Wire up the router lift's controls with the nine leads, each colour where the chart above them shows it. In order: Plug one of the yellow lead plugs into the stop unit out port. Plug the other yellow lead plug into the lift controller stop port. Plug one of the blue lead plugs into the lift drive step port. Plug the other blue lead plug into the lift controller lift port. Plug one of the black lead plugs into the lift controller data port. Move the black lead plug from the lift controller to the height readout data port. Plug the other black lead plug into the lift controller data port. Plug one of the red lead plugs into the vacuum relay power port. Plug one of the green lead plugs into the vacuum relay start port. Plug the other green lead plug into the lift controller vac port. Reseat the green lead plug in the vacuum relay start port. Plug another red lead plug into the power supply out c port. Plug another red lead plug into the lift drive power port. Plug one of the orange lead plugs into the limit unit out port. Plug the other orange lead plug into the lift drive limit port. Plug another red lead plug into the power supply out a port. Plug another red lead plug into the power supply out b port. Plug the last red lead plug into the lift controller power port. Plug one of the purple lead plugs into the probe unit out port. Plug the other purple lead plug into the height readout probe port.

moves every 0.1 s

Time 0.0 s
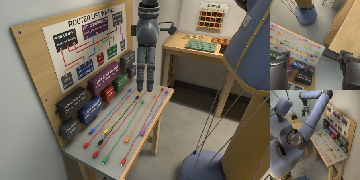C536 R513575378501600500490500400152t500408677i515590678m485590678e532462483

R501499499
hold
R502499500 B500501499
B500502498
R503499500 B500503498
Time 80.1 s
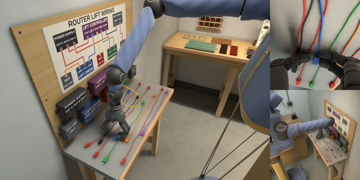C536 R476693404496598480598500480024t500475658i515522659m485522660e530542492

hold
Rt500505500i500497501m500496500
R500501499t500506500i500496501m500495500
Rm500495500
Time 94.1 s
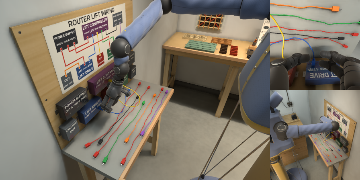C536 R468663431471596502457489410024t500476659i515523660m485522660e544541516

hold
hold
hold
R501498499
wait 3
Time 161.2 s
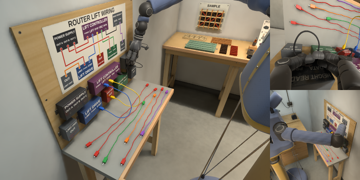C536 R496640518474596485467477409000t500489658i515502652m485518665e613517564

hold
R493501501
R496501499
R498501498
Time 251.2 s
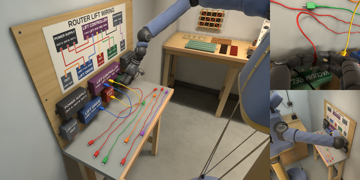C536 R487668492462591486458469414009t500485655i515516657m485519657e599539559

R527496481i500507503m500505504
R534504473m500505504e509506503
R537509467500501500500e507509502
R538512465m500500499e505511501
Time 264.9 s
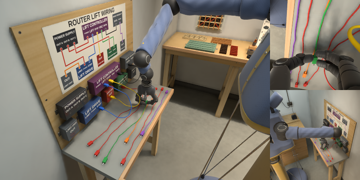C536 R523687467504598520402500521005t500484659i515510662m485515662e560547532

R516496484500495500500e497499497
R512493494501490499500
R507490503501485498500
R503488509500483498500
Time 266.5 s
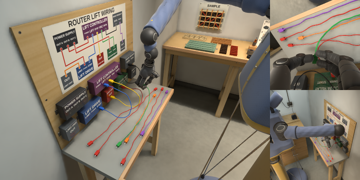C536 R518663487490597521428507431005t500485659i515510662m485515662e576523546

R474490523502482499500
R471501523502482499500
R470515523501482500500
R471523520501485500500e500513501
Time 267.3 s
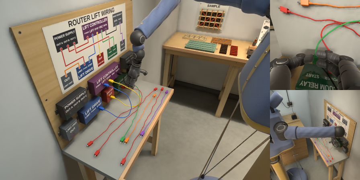C536 R497672502484597519456510411005t500485659i515510662m485515662e577526547

Rt500524483i500478485m500476486
Rt500521485i500481487m500479487
Rt500520486i500482488m500480488
hold
hold
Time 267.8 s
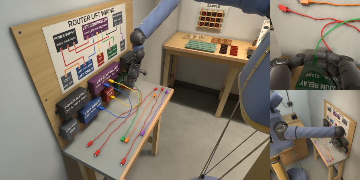C536 R497672502484597519456510411005t500485659i515510662m485515662e577527547

R498498500502499503500
R495498502503498505500
R494498503503499505500
R494498503502499504500
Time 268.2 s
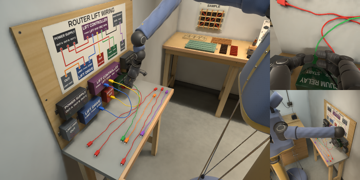C536 R495672504478595522456510411005t500485659i515510662m485515662e578527547

R494499503
R494499503501500501500
R493498502t500521485i500480487m500479487e495500497
R492498503t500524483i500479485m500477486
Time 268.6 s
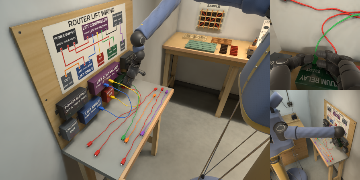C536 R492672505477595523457511410005t500485659i515510662m485515662e577527547

R492499503t500526481i500477484m500475484
R490498505t500527480i500476483m500474484
R488498506
R486499506m500474483
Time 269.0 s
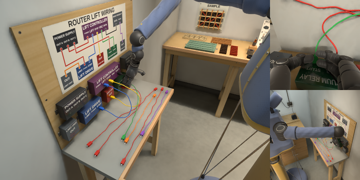C536 R491672506477595522457511410005t500485659i515510662m485516662e576527547

R487499506
hold
R491499504
R494499502
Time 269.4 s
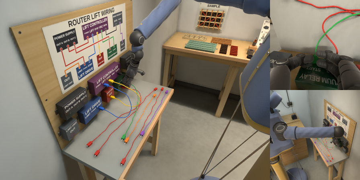C536 R491672506477595522457511410005t500485659i515510662m485515662e576527546

R496499501
R498499500
hold
R498499500
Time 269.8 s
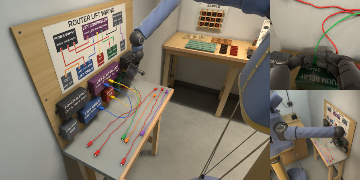C536 R491672506477595522457511410005t500485659i515510662m485515662e577527547

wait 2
Rt500524482i500479485m500477485
Rt500512491i500492491m500488491
Rt500497498i500507497m500502497
Rt500491500i500512498m500507498
R498499500t500489501i500513500m500508499
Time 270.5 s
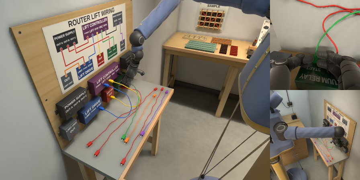C536 R491672506477595523457511411011t500483657i515515659m485517660e577527547

Rt500490501i500509501
Rt500493500i500503500m500505500
Rm500505501
Ri500499500m500504501
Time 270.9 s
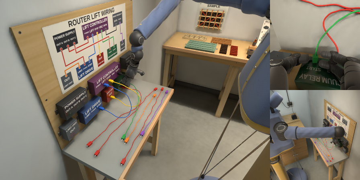C536 R490672506477595523457511411028t500473658i515523660m485523659e577527547

Rm500503501
Rt500502500
Rt500507498i500497499m500498499
R501496498t500511497i500495498m500494498
R501493497t500509497i500495498
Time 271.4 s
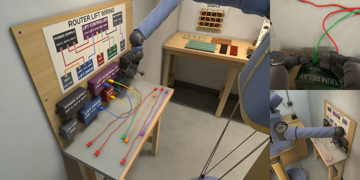C536 R491672506477595523457511411021t500478657i515521659m485522659e577527547

R504487495e502493501
R509478493t500501500m500498500e506485503
R515469489500499500500t500499502i500500501e509482505
R523463484500498499500t500492503i500505502m500504502e515479508
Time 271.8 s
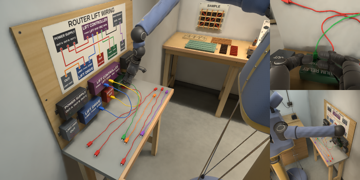C536 R494664504476595522457511410012t500483656i515518658m485518658e579521548

R527459482500497499500t500491503m500505502e515477507
R529456481500497499500t500491502m500505502e518474508
R530455479499497499500t500497501e517473506
R530457478499497498500t500501500m500501500e516474505
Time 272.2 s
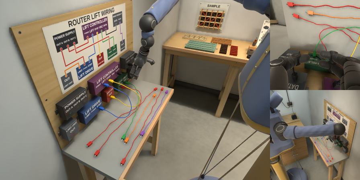C536 R506646496475595521461510408026t500474659i515522660m485523660e586510551

R529457477500496498500e515474504
R528459475500495498500e514474503
R529459473499494498500e513476501
R529460472499494498500e512475499
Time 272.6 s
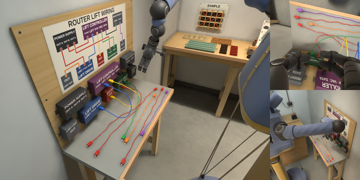C536 R518629487475595518468510406024t500476659i515522660m485523660e592499552

R528462469499493498500e509475497
R527464465499491498500
R524469460499488497500
R520475456499486497500
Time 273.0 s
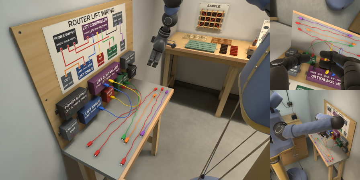C536 R529614473475596514481509402024t500476659i515522660m485523660e593488549

R514484453499484496500e484487486
R508494452499482496500e478493484
R500506453499481496500e472504484
R494516456498481496500e470514485
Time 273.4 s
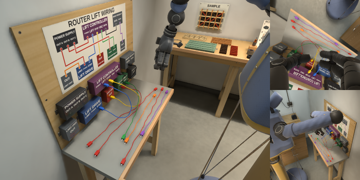C536 R533611454476597507506509401024t500476659i515522660m485523660e582484541

R489524459499481496500
R485529462499481497500
R481534465499481497500
R479537468499481497500e470533485
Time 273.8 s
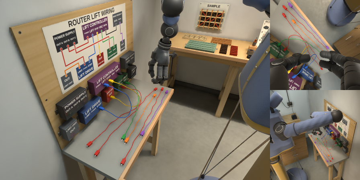C536 R526624438481598500534506406024t500476659i515522660m485523660e566494532

R477539471500482497500e471531484
R476540473500483498500e473535484
R475541475500483498500e475536483
R474542477500482498500e476534481
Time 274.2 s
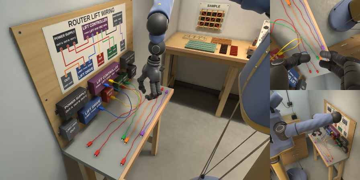C536 R516641427487599496557504418024t500476659i515522660m485523660e553507523

R473542480501482498500e476532478
R472543481501483498500e476532476
R471543482501483498500e478531476
R471543483501482498500e479530474
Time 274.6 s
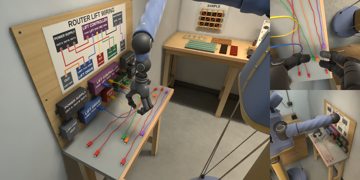C536 R504660418492600494576502435024t500476659i515522660m485523660e542519512

R472543485502481498500e479529471
R471541486502481498500
R473537489502483499500
R477535491502484499500
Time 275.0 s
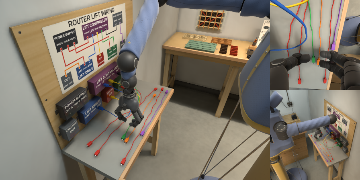C536 R493678413498600495591500458024t500476659i515522660m485523660e533531499

R484528494502488500500e489515478
R491519497501493500500e492510484
R497509499
R500503499
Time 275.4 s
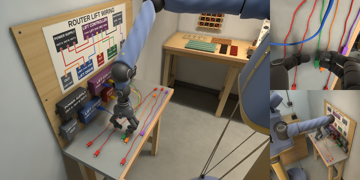C536 R488687411500600496595499470024t500476659i515522660m485523660e529535492

hold
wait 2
R500499499
hold
hold
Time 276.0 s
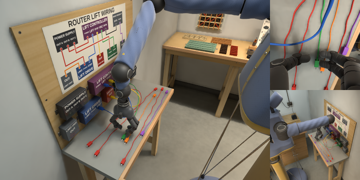C536 R488687412499600496595500470024t500476659i515522660m485523660e529535492

hold
R501503499
R501507499
R501511499
R500512499
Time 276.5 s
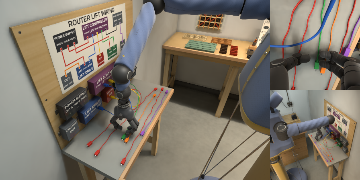C536 R488690412499600496595500470024t500476659i515522660m485523660e529538491

R497511500
R493507502
R490504503
R487501503501501500500m500499500
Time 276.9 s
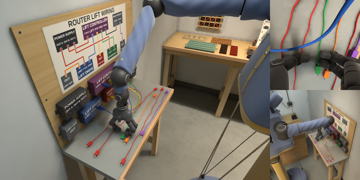C536 R485694413499600496595500470024t500476659i515522660m485523660e529541490

R485499504
R486498503
R493492501
R501486497499500501500
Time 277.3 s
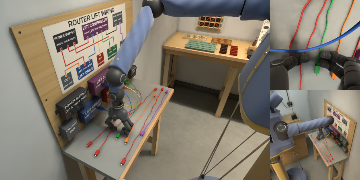C536 R480693414500600497595499469024t500476659i515523660m485522660e528540489

R505483491496500502500e506492513
R504485485491500503500e509497519
R502488482489500504500
R501492483489500504500
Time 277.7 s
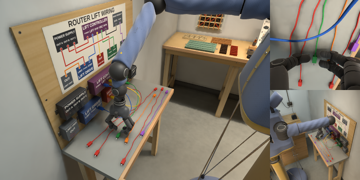C536 R481687409495599487595500469024t500476659i515523660m485522660e532538496

R500495489493500502500
hold
hold
hold
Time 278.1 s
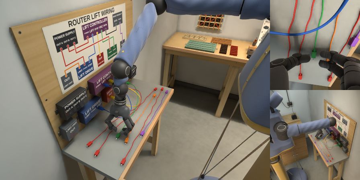C536 R481686406494598481595500469024t500476659i515523660m485522660e533539499

R501499499
hold
R501500499
R500505499500502500500
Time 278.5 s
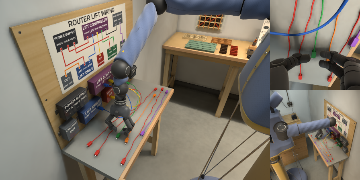C536 R481686406494598481595500469024t500476659i515523660m485522660e534539500

R499511499499505500500
R499514500499505501500
R500513500500503501500
R501510499
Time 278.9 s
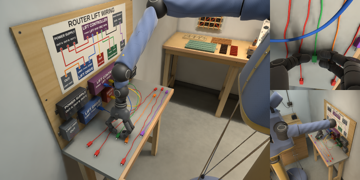C536 R480692407492598480593500463024t500476659i515523660m485522660e534544500

R501508498
hold
Rm500501501
R500502499i500501502
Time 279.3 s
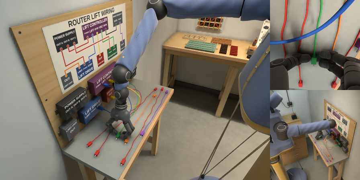C536 R481693407492598480593500463024t500476659i515522659m485522660e534546500

hold
hold
Rt500505500i500496501m500496500
hold
Rt500505500m500496500
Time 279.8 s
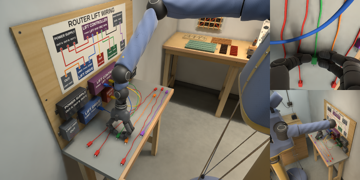C536 R481693406493598480593499463017t500480659i515520659m485520660e534546499

Rt500503500i500496501m500496500
Rt500503500i500496501m500496501
Rt500503500i500496501m500496501
Rt500504500i500496501m500496501
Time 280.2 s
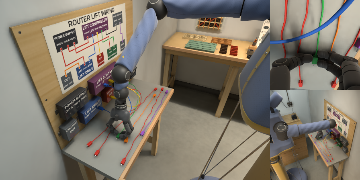C536 R481693406493598480593499463011t500483659i515516660m485517660e534546500

Rt500499499i500495500m500501500
Rt500498500i500495500
Rt500504498i500497499m500496499
Rt500515492i500491495m500488495
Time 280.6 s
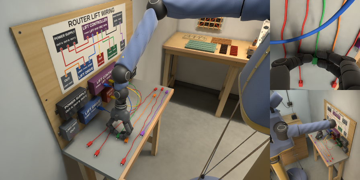C536 R481693406493598480593499463009t500483659i515512659m485516659e534546500

Rt500523485i500484490m500481490
Rt500525482i500481488m500479488
R501502499
R501501499t500525482m500478488
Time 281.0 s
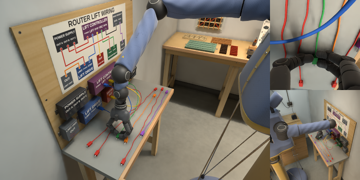C536 R480693406493598480593499463006t500485658i515511659m485516659e534546500

hold
Ri500481489
R501501499
R501500499
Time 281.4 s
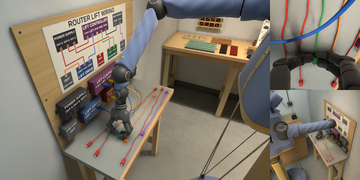C536 R480693406492598480593500463006t500485659i515511659m485516660e534546500

hold
hold
hold
hold
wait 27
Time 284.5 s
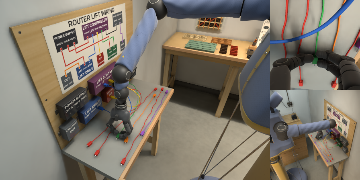C536 R480693406492598480593500463006t500485659i515511659m485516660e534546500

R501496499
R503490500
R510482501500504500500
R521475502500508500500t500522485i500483489m500479489e508485516
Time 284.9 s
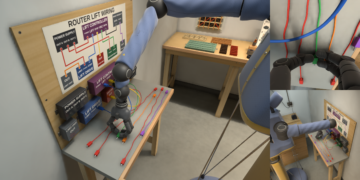C536 R482689407492598480592500461006t500486659i515511660m485516661e535544502

R535474505500512501500t500519487i500486491m500481490
R544476507501515501500t500520486i500484490m500480489
R550482508500518500500t500522484i500482488m500478487
R550487509500519500500t500524482i500480487m500476486e517499523
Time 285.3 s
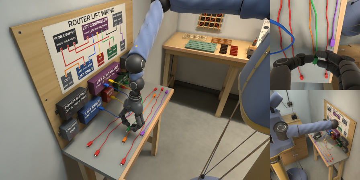C536 R499680410486598483582502443005t500486659i515511660m485516661e542539513

R548494513500519500500t500525481i500480486m500475485
R544498517500519500500
R539501524500519500500t500526481
R534500530501519500500e522503525
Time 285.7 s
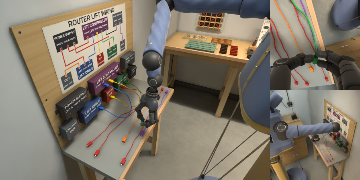C536 R517678418481597487563502422005t500486659i515511660m485516661e550541523

R527498538501518500500e526497528
R520496543501518500500e531495534
R514494549501518500500e536493535
R508492550501517500500t500523483i500481488m500477487e537491534
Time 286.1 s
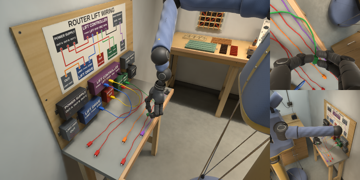C536 R526677436478597493540503408005t500486659i515511661m485517661e563539536

R501488551501517500500t500520486i500484490m500479489e537487533
R496486550501517500500t500519487m500480490e535485528
R491482548501517500500m500480489e531482524
R486480545501517500500e526482519
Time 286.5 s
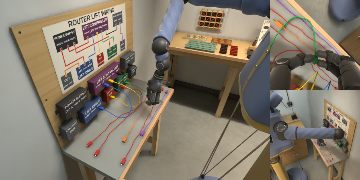C536 R525672458477597499516503401005t500486659i515511661m485516662e577533547

R479476540501517500500t500521485m500479488e518480512
R473472535501518500500t500519487m500480489e510479506
R467470525501519500500t500521485m500479488e498480498
R463468515501518500500e488479491
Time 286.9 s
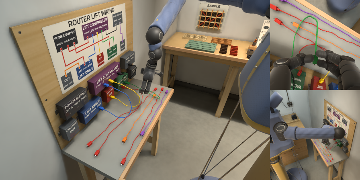C536 R514662474478597506490503401005t500486659i515511661m485516662e582524550

R459466503502517500500t500523484i500481488m500477487e477479483
R458466495502516500500t500520486i500484490m500479489e471482478
R458467487501514500500i500483489m500479488e468483474
R459469484501513500500t500521485e469483473
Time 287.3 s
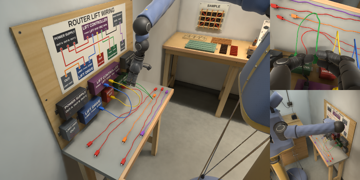C536 R497648474480597512467505406005t500486659i515511661m485516662e571515541

R462476486501510500500t500520487i500484490m500480489e473490476
R467482492501507501500e480493481
R477490498501504501500
R487496502
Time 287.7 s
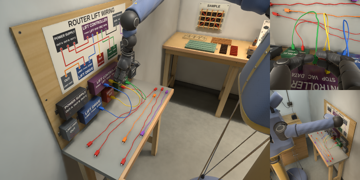C536 R483641471482597515456506410005t500486660i515511661m485516662e561511533

R495499501
hold
R501499498
hold
